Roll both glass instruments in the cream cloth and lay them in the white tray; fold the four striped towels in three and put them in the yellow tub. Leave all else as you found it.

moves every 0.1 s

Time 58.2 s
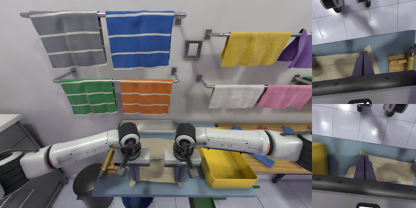C532 R520638318500600499400500500002e591558295 L475638319500600499400500500002e406573289 E500532

R500506487501500500500 L500506487501500500500
R500505488 L500505487
R500504487 L499504488e497508494
R500504487 L499504487e497507495
R500504487 L500504487
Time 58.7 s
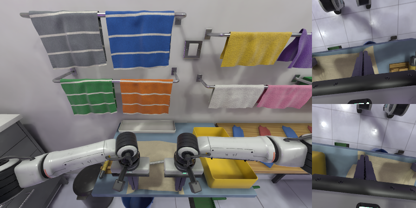C532 R520641311500600500400500500002e592559293 L475641312500600500400500500002e404576286 E500532

R500503488 L500503488
R500502489 L500502489
R500502491 L500502490
R500501493 L500501493
hold
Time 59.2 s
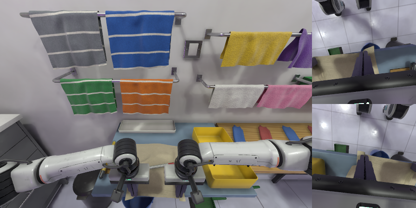C532 R520642306500600500400500500002e593560293 L475642306500600500400500500002e403577285 E500532

R500500499 L500500499
hold
hold
R508499500500500500538 L493499500500500500538
R514498500 L488499500
R513499500 L489499500
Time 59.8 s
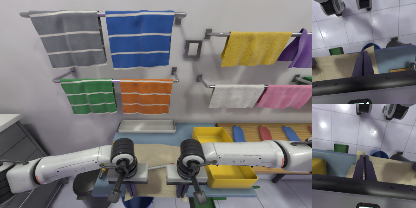C532 R523641305499600500400499499015e596560291 L473641306500600500400500500002e401576284 E500532

R506498500 L495498500
R505487502 L498489502500500500500
R509476504500501499500 L498481504500499500500
R512471506500504499500 L499478506500496500494
R511470507500507500500e510481497 L500481507500493500500
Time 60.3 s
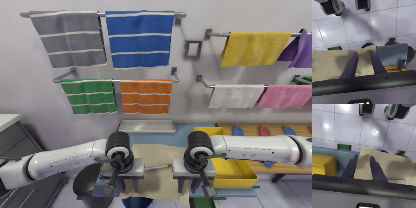C532 R528633307500600500400500502040e600555290 L471634307500600500400500497040e399573285 E500532

R511474509500511500500 L502486507500489500500
R512478510500515500500 L504491508500485500500
R513482512499517500500 L505493509500483500500
R512483513500517500500 L506493509500483500500
R513484514500517500500 L507494510500483500500
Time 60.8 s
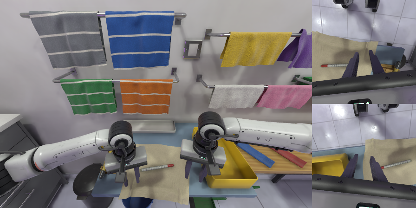C532 R534621313500600500404500529040e605549287 L473629312500600500405500470034e403572287 E500532

R513485515500516500500 L508495510500484500500
R512487515500516500500 L509496510500484500500
R511489515500517500500 L509497510500483500500
R510490515500517500500 L510498509500483500500e509493507
R509491515500517500500 L510498509500483500500e509493507
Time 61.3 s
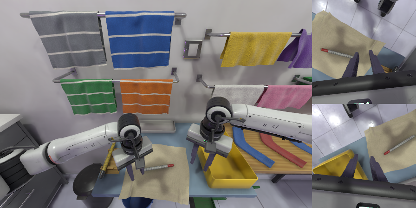C532 R540614321499600500418499558040e607546286 L478627317500600500419500442034e409571291 E500532

R509493515500516499500 L509499510501484500500e510496506
R508494514500515499500 L509500510501484500500e510501504
R506495513500514500500 L509500510500483500500
R506495513500514500500 L508500509500483499500
R506495514500514500500 L509500509500484499500
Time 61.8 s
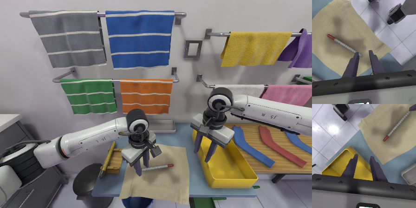C532 R544610328500600500436500577040e607544286 L482627322500600500439500421034e414570293 E500532

R506496514501513500500 L509500508500484500500
R506496513501513500500 L510500508500483500500
R506496513500513500500 L510500509501483500500
R505497513500513500500 L510501509501483500500
R505497513500513500500 L510501509500483500500
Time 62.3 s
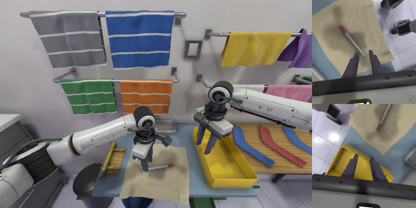C532 R548608336500600500460500592040e605543288 L488627327500600500470500405034e421571295 E500532

R505497514500514500500 L510501509500484500500
R504498514500514500500 L511501509500484500500
R503498513501513500500 L511502508500483500500
R503498513501513499500 L511503508501483500500
R502499513500512499500 L511503508501485500500
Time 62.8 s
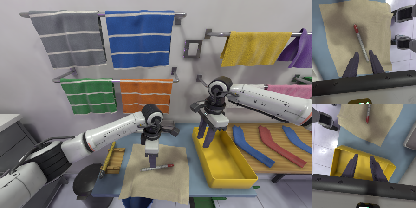C532 R550607343500600500485500599040e602543290 L494628332500600500502500400034e429571296 E500532

R502500511500511500500 L510503507500486499500
R502500509500509500500 L508502506500489499500
R501499507501507500500 L506502504500492500500
hold
R500500501500501500500 L501500501501499500500
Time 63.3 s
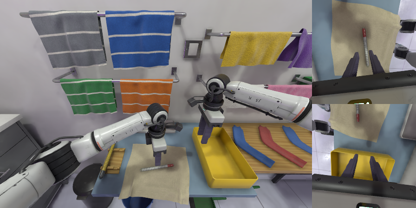C532 R550606348500600500500500600040e600543291 L497629335500600499520499402034e434571297 E500532

hold
hold
L500504498
L501507497500501500500
L502510497
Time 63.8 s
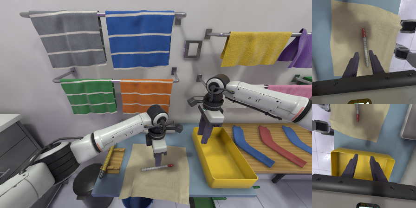C532 R550606348500600500500500600040e600543291 L498630334500600500520500402034e433572296 E500532

L502513497500502500500
L502515497499502500500
L501516498e502510495
L501516499500501500500
L500514499
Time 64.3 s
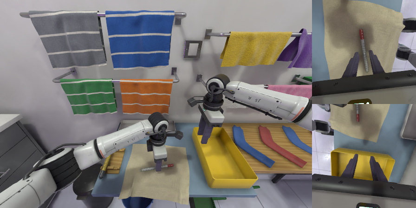C532 R550606348500600500500500600040e600543291 L498638333500600499518499402034e435576295 E500532

L500511500
L499509500
L500505500
hold
hold
L500499500500500500496
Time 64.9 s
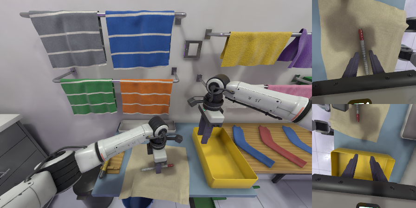C532 R550606348500600500500500600040e600543291 L498642333500600500517500401034e435577294 E500532

hold
L500500500
hold
L500500500500500500496
hold
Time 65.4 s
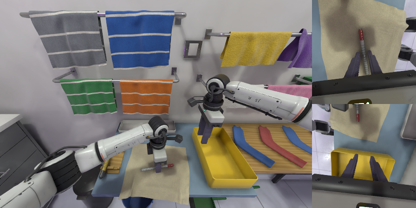C532 R550606348500600500500500600040e600543291 L498642333500600500517500401027e435577294 E500532

L500500500500500500496
hold
L500500500500500500496
hold
L500500500500500500496
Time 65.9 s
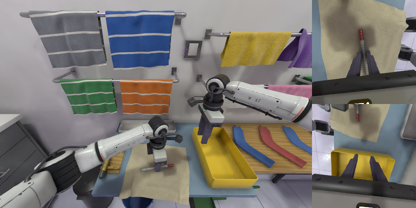C532 R550606348500600500500500600040e600543291 L498642333500600500517500401015e435577294 E500532

hold
L500500500500500500496
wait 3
L500496501
L500493501
L501491502
L501492504500501499500
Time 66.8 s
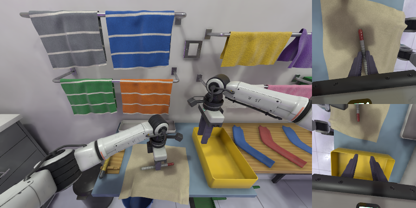C532 R550606348500600500500500600040e600543291 L498640334500600500517500401014e435576294 E500532

L501495508500503499500
L501498511500506500500
L502500514500507500500
L503500517501507500500
L503500519501507500500
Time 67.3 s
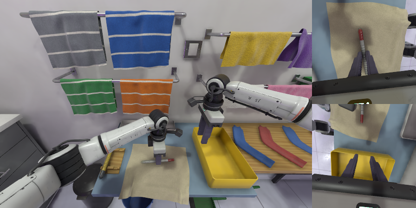C532 R550606348500600500500500600040e600543291 L499638340501600500507500400014e438573296 E500532

L502500519500507500500
L502500517500506500500
L502500515501506500500
L501502512501505500500
L501503509501504500500
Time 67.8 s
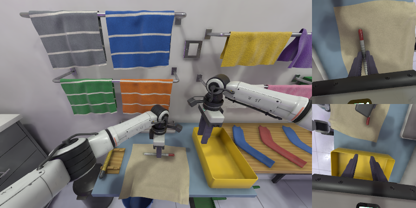C532 R550606348500600500500500600040e600543291 L500639349500600500495500400014e446569297 E500532

L500506505
L500507503
L500506501
L500504500
hold
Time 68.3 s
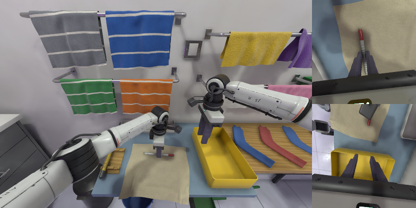C532 R550606348500600500500500600040e600543291 L500642350500600500493500400014e447569297 E500532

L500501500
L500501500
hold
hold
L500500500499500500510
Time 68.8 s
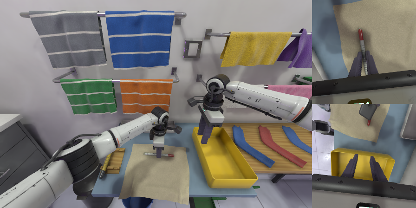C532 R550606348500600500500500600040e600543291 L500642350500600500493500400014e447569297 E500532

hold
hold
hold
hold
hold
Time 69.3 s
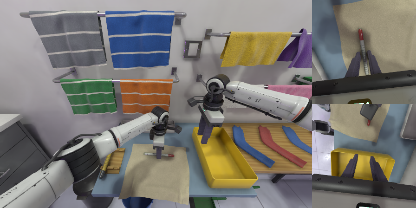C532 R550606348500600500500500600040e600543291 L500642350500600500493500400024e448569297 E500532

hold
hold
R500500500500500500496 L500494500
R500501500 L500488500
R499502501 L500483500501500500500
R497504502 L499483500501500500512
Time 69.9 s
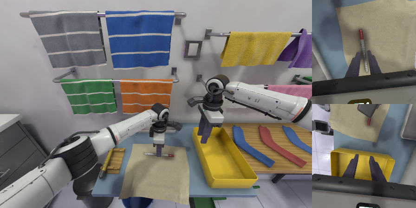C532 R550607348500600500500500600036e599543292 L500637350500600501493501400024e446567298 E500532

R495507504 L495488502
R493509506500501500500 L489494505
R490512509 L481497508
R487514511500501500500 L475498511
R486516511501502500500 L472499513
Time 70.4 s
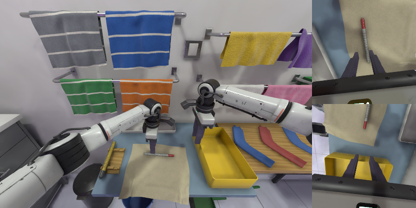C532 R545613352500600500501500600036e594545295 L491634354500600501493501400036e441566299 E500532

R485517511 L472499513
R486518508500501500500 L475499511
R486518506500501500500 L479500509
R485519505 L483502507
R484519504501501500500 L484503507
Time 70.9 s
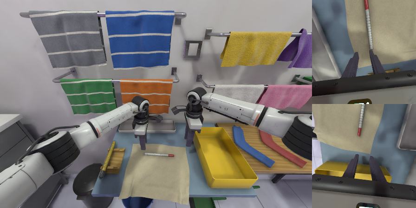C532 R537623356500600500504500600036e585550298 L479634359500600501493501400036e434565299 E500532

R483520504 L485504507
R484521503500502500500 L485505506
R487522503 L488506505
R490522501 L491508504
R494521501 L496509502
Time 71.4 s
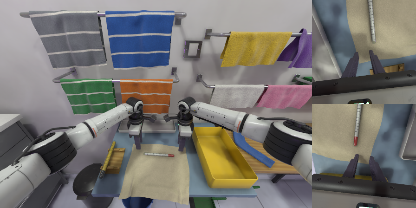C532 R529635357500600500506500600036e577556300 L472637362500600500493500400036e432565299 E500532

R498520500500501501500 L498511501
R499516500 L500512500
R501512500 L500512500
R500507500 L500507500
L500502500
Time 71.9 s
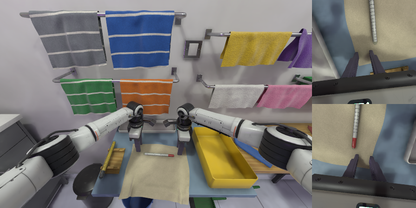C532 R529642357499600500507500600036e575560300 L472642362500600500493500400036e433567298 E500532

hold
hold
hold
hold
R500501500 L500501500
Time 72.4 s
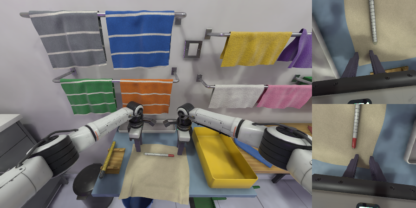C532 R529642357499600500507500600036e575560300 L472642362500600501493501400036e433567298 E500532

R500502500 L500503500
R500503500 L500504500
R500504500 L500504500
R500504500
R500505500 L500505500
hold
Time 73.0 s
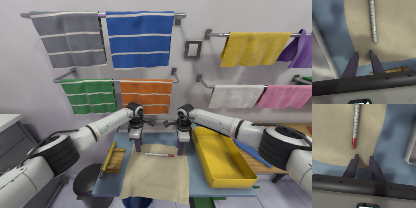C532 R529643358500600500507500600036e575560300 L472643363500600501493501400036e434567299 E500532

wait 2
R500505500500500500493 L500505500500500500493
R500505499 L500505499
R500504498500500500490 L500504498500500500490
L500505498
R501505498500500500492 L500505498500500500490
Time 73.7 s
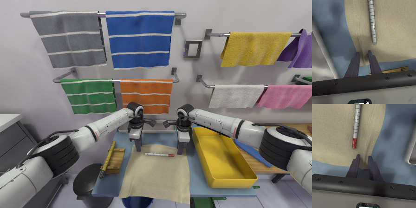C532 R529643357500600501507499600026e575560300 L472643362500600501493501400027e433567298 E500532

R501505497 L500505498500500500493
R501505497499500500496 L500505497500500500490
hold
R500505497500500500492 L499505497499500500493
R500505496500500500492 L499505496499500500493
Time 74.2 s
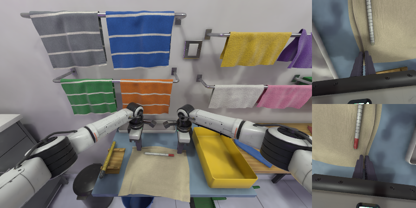C532 R529643357500600501507499600005e576560300 L472643361500600501493501400007e432568298 E500532

R501506496499500500495 L500505496500499500495
R501506495 L500505496
R500506495 L499505496499500500500
hold
hold
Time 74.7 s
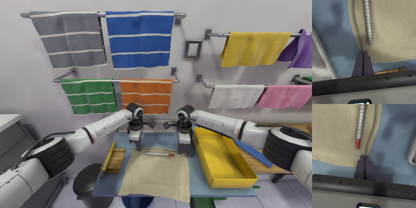C532 R529643355500600501507499600002e577560299 L472643360500600501493501400002e430569298 E500532

hold
R501502498501500499500 L500502498501500500500
R500498498504500499500 L499498498504500500500
R500494499507500500500 L499493497507500500500
R500491499509500500500 L499490497509500499500
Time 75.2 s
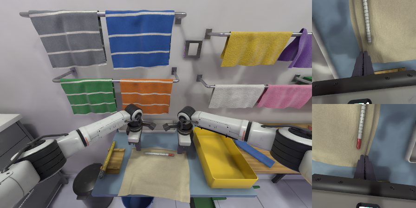C532 R529641355500600509507491599002e581559298 L472641359500600509493509401002e424569296 E500532

R501491499510500499500 L500491497510500499500
R500493499511500499500 L500494498510500499500
R500495497511500499500 L500496497511500499500
R499496496511500499500 L499496497512500499500
R499498496511500499500 L500497497512500499500
